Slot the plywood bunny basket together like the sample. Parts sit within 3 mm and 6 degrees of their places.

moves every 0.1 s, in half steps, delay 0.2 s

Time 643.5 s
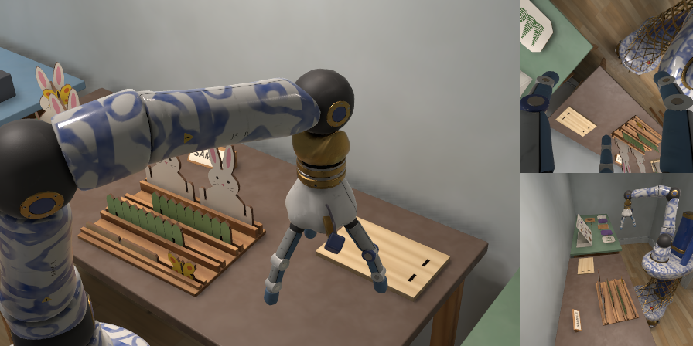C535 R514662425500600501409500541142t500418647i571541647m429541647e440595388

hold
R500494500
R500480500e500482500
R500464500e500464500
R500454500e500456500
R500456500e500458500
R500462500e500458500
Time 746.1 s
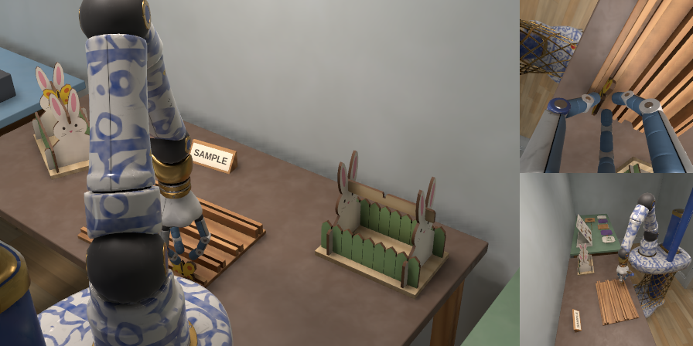C535 R453729514499600499560502580018t500482646i514508647m485509646e446593480

R500512500t500504500i495497500m504497500
R500504500t500504500i495497500m504498500
Rt500499500i497498500m504498500
Rt500499500i500500499m504497500
Rm505497500
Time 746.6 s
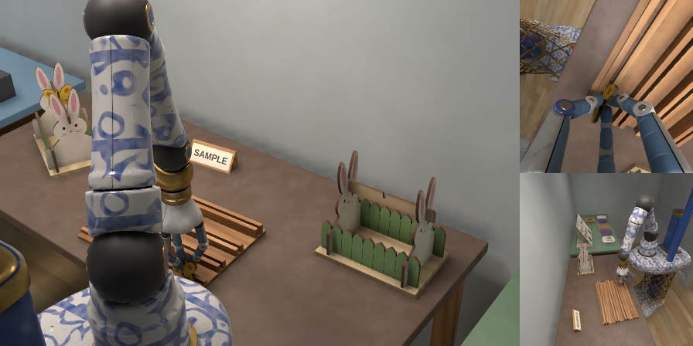C535 R453732514499600499559502580008t500486647i509506647m490506647e447595482

Rm505497500
Rt500507497i492495496m508495495
Rt500519489i477486483m522487481
Rt500530480i466480468m532480466
Rt500531478i465479464m534479462
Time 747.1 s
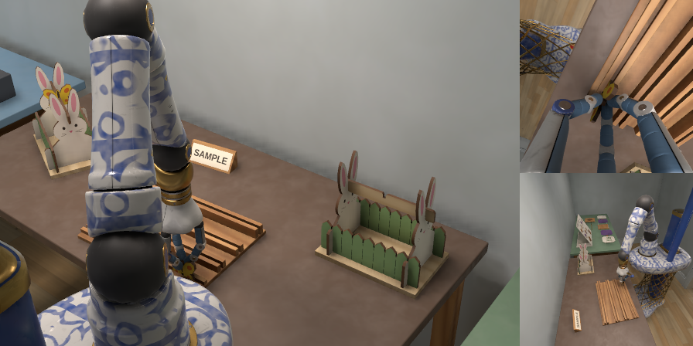C535 R453732514499600499559501580003t500486646i507505646m495504647e447595482

R500496500501498502500m534480463
R502476499500494500500
R504452500500488500500e489472460
R510436501500478500500
R520432503500468500500
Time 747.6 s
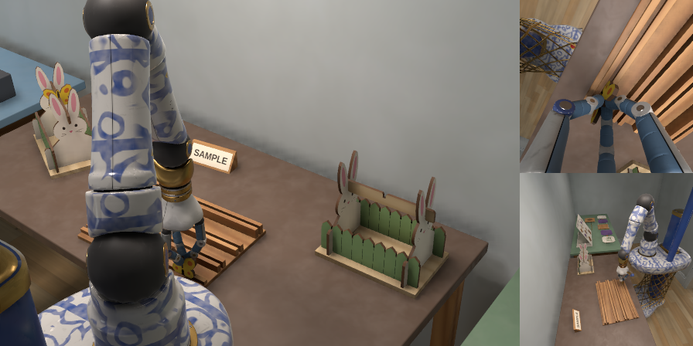C535 R453727514499600499556501583000t500488645i505503644m496503645e446592478

R534434504497464499500
R542440506497464499500
R548446508500464500500
R552450507500462500500
R558454509499462498500
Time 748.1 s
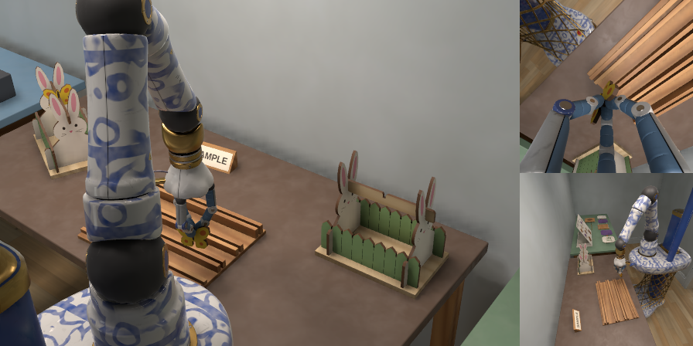C535 R461711515499600498530502595000t500488645i505503644m496503645e449586467

R560460510499464498500
R562462509499464498500
R565464510500462500500
R567468509500462500500
R567470509499464498500
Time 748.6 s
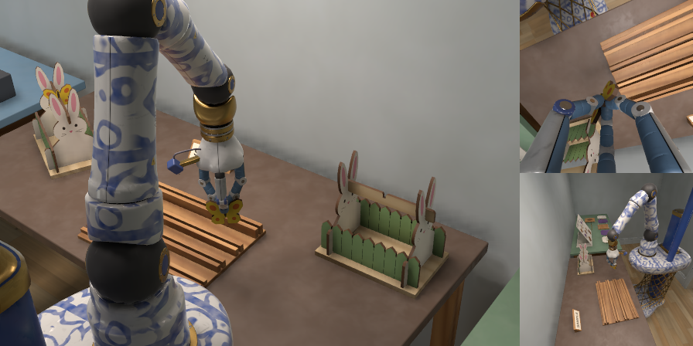C535 R478699517501600499492501600000t500488645i505503644m496503645e456583461

R567472509499464498500
R568474510500462500500
R569476509500462500500
R569476509499464498500
R569478509501464497500
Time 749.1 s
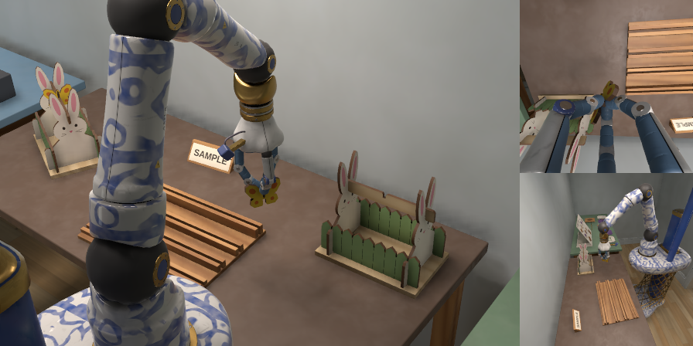C535 R497691520501600499458502591000t500488645i505503644m496503645e462584461

R569478509502462499500
R569480509500462500500
R570482511502464499500
R570484511502466499500
R574484509500468500500
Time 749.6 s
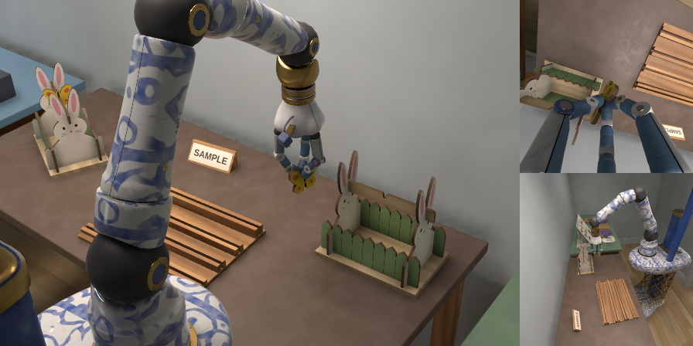C535 R514686522502600499432502573000t500488645i505503644m496503645e468587464

R586484511499480498500
R597488514
R603500516502500499500
R599516513
R577534510
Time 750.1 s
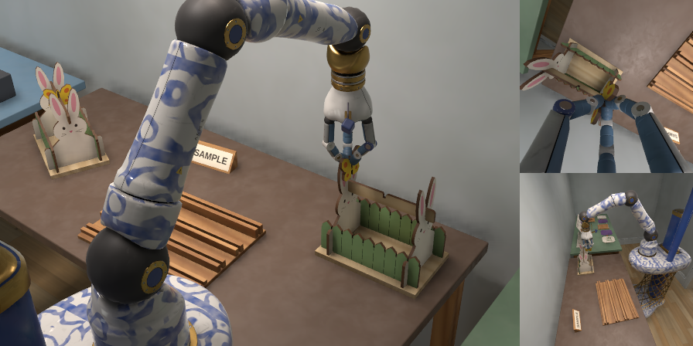C535 R537682525502600500420502560000t500488645i505503644m496503645e480594469

R549544505
R523534503
R507520501
R500508500
hold
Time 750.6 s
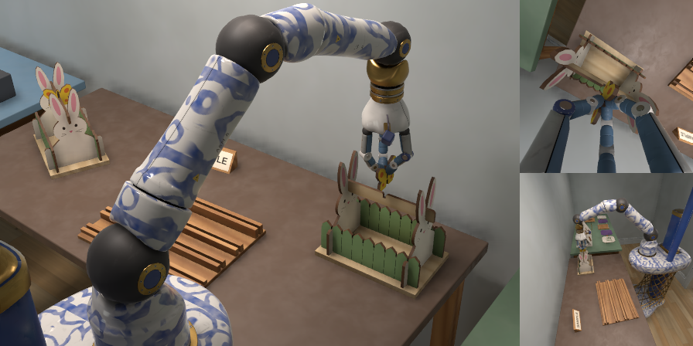C535 R552691527503600500420502560000t500488645i505503644m496503645e492605475

hold
R499506498500502504500
R501512497500502509500
R503516498
R502518499500500504500
R500520500
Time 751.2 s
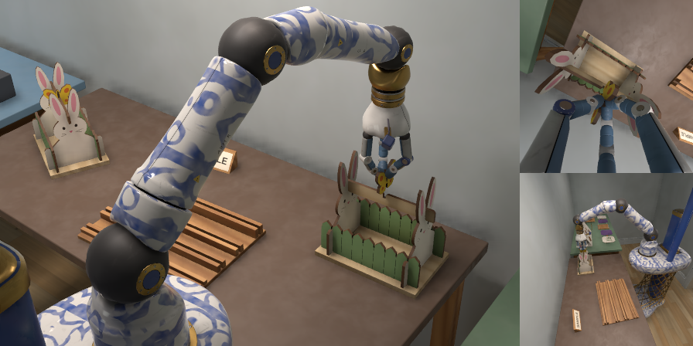C535 R552693527499600500420499561000t500488645i505503644m496503645e494607475

R500520500
R500520500
R499522498
R500522500
R500518500
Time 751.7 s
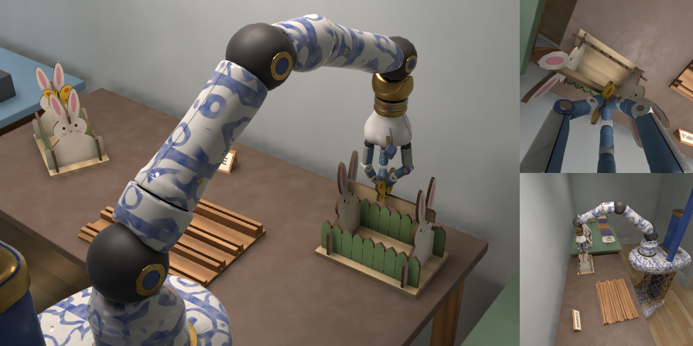C535 R552698527498600500420498560000t500488645i505504644m496503645e496609476

R500516500
R500514500
R500512500
hold
hold
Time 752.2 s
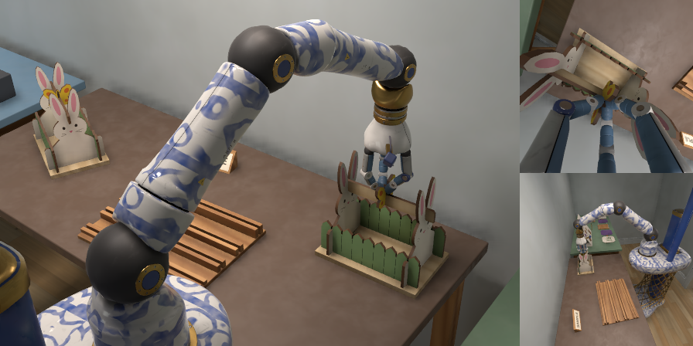C535 R552701527498600501420498561000t500488645i505504644m496503645e496610476

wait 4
R498506501t500516491i480488485m520488484
R498502501t500499500i499500500m501500500
R500502500i501500500m499500500
R500500500t500499500i501501500m499501500
R500488500t500499499i501500499m499501499
R500470500t500498499i501501499m499501499
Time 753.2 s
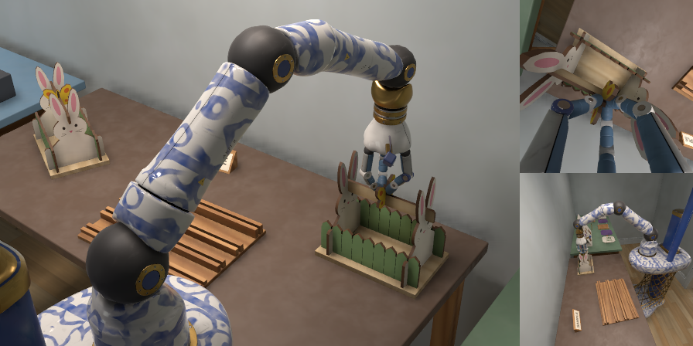C535 R552701527498600500420498560005t500485646i507505645m493505646e496610476

R499446498t500491500i510505500m490506500
R499426498t500484501i515508501m484509500
R495412496t500485502i517509502m483509501
R489408488t500492501
R470420471t500499501
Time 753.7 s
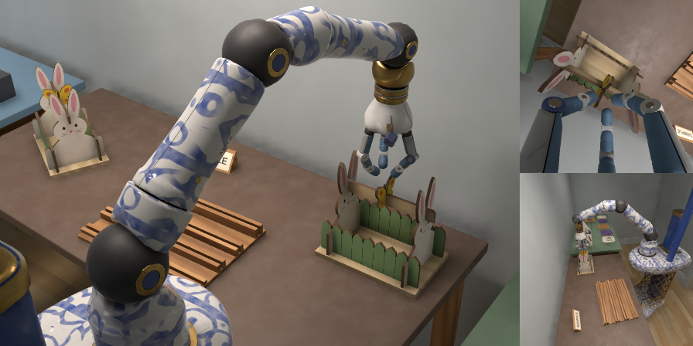C535 R551685527498600501420498560034t500471646i520512646m480512646e493605473

R452438456t500501500e447442463
R448458451
R455476456m499500500
R473488472
R489494488
